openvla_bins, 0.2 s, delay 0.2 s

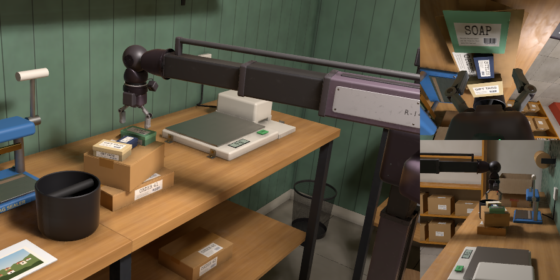R -216 -42 1452, -7 93 35, 92 20 -35, 70. Camera 1581, 7 -93 -35

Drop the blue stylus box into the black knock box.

127 128 127 128 128 128 254
